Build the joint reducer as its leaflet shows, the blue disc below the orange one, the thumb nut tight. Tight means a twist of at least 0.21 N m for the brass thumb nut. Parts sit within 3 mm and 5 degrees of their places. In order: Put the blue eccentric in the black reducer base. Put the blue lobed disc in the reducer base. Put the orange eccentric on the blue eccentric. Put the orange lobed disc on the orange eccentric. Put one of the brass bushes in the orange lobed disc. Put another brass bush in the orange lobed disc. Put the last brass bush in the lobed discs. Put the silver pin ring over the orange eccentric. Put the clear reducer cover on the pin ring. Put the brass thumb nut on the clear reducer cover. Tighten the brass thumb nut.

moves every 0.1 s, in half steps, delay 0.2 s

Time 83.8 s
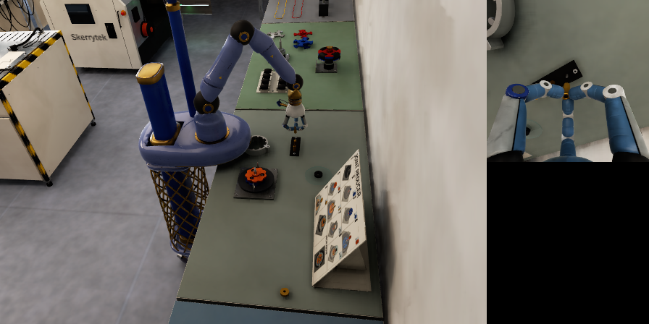C541 R531792646500600500593500536008t500485632i509505632m491505631e477668641

R456454426498482501500
R449478414499480503500
R446492409499480503500
R443498407500480500500
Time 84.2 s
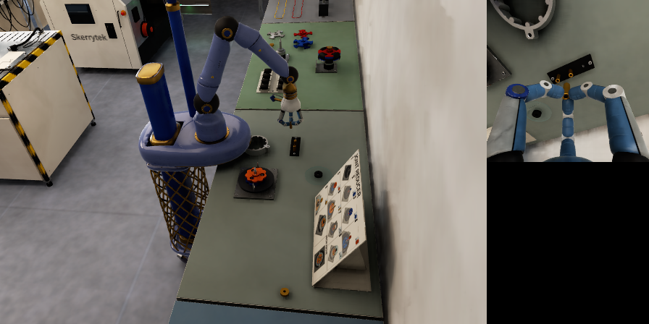C541 R523781633500600500588499547008t500485632i509505632m491505631e464661634

R443500407500480500500
R443500407499478503500
R445500407499478503500
R445500407498480501500
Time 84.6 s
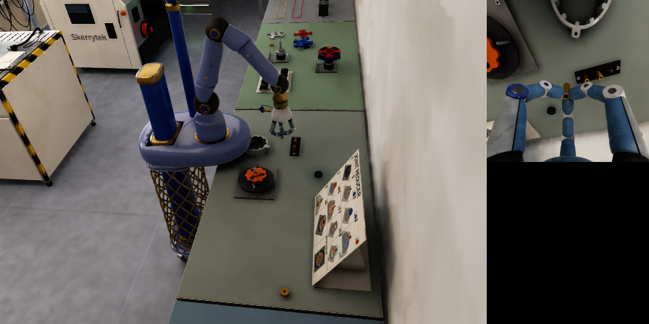C541 R511780613500600501580499560008t500485632i509505632m491505631e457659629

R443502407498480501500
R443502407498480501500i495496497m505496497
R445504407498482501500
R446512409498484501500
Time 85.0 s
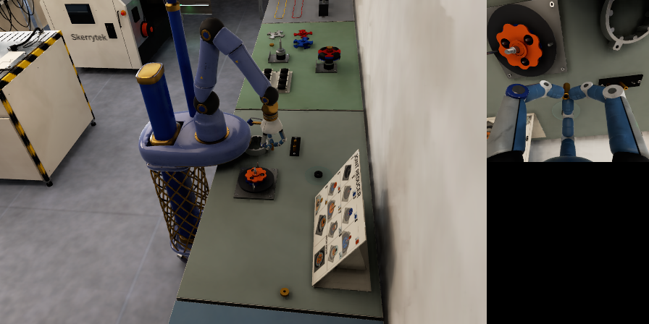C541 R500781594501600501570499571008t500485632i509505632m491505631e453658624

R451522417497488503500
R468538443
R484550472498498501500
R495546491
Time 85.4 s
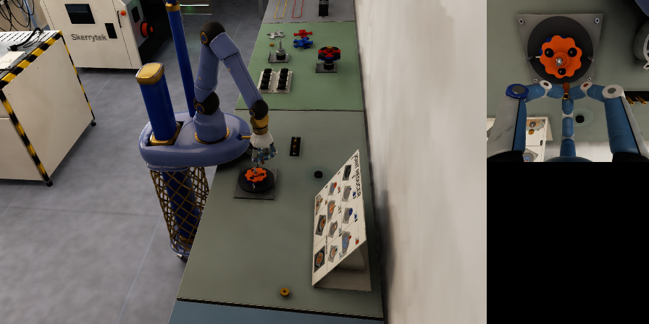C541 R490784579500600501564499577008t500485632i509505632m491505632e454659619

R497532499
R500514500
hold
R500500500
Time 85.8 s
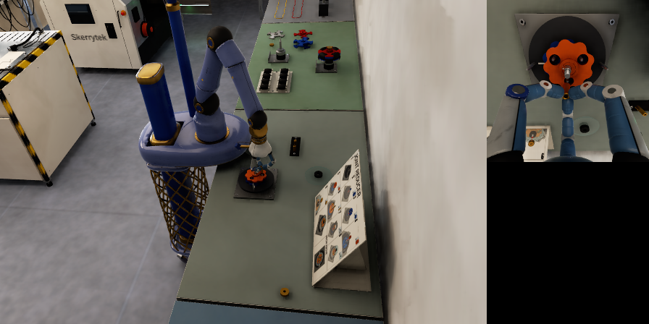C541 R489792577500600501564499577008t500485632i509505632m491505632e461662613

hold
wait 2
R499510503499500503500
R499518504497500503500
R501520504497500503500
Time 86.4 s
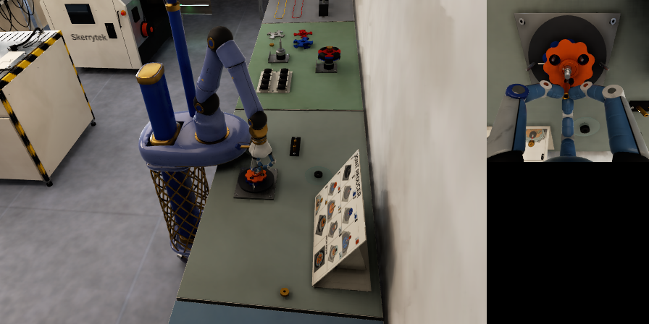C541 R489793577500600500564500577008t500485632i509505632m491505632e462663613

R501518502
R500520500
R500524500
R500522500
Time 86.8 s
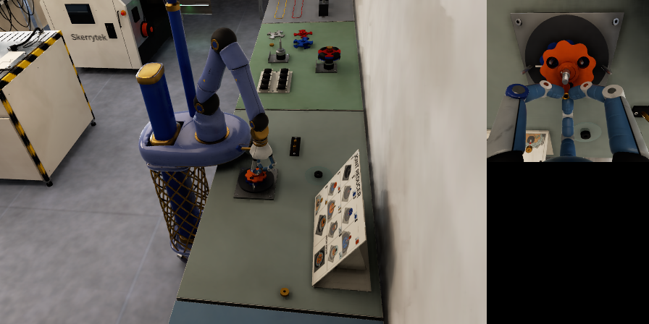C541 R489797578498600499564502577008t500485632i509505632m491505632e465664611

R498516501
R500508500
hold
hold
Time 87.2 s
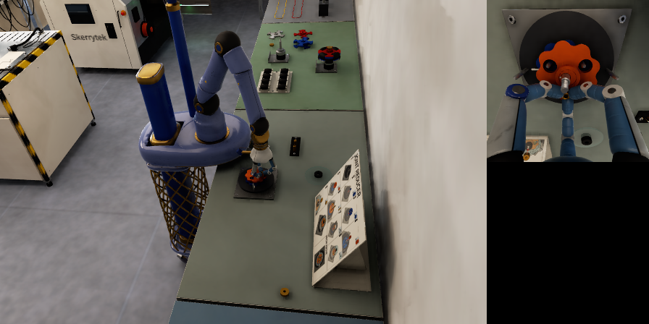C541 R489801578498600499564502577008t500485632i509505632m491505632e468666609

hold
R498498501t500503498i498498498m502498498
R500496500t500499500i499500500m501500500
R500494500i501500500m499500500
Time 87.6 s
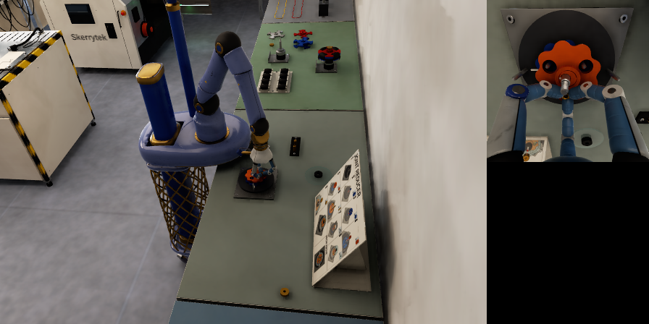C541 R489801578498600499564502577008t500485632i509505632m491505632e468666609

R500490500t500498500i501501500m499501500
R500478500t500498500i502501500m498501500
R501462502t500497500i503502500m497502500
R503444508t500492500i509506500m491505500
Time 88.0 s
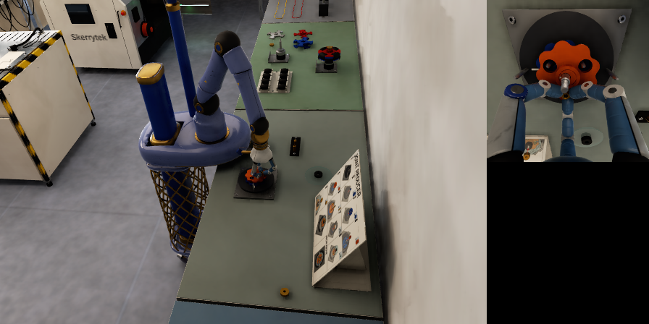C541 R489800578498600499564502577011t500483632i510506633m490506632e466665611

R510434518500502500500t500491501i511506500m489506500
R530448545500508500500t500495500i509505500
R550470572500514500500i505503500m495503500
R561490587503520501500
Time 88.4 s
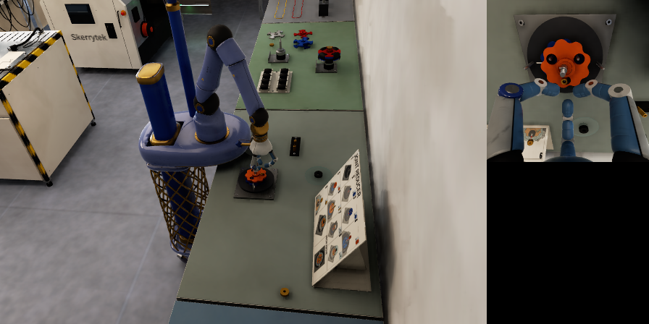C541 R491788580499600498565502576029t500475633i519511632m482510632e458660619

R563502591502524499500m499501500
R563506591502526499500
R561508591502526499500
R561508591503526497500e532510533
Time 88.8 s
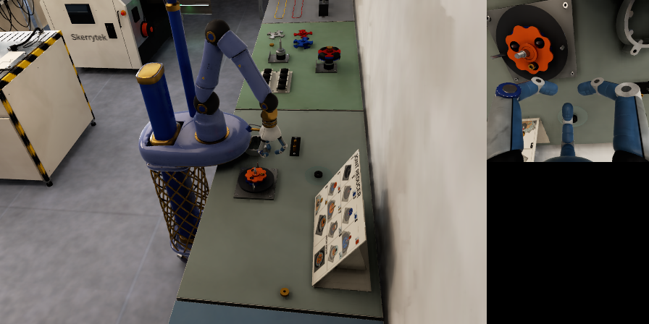C541 R503786598498600498576503565034t500475632i522513633m478512632e460660625

R563508591503526497500
R561508591501526497500
R561512591501526497500
R559524586501524497500
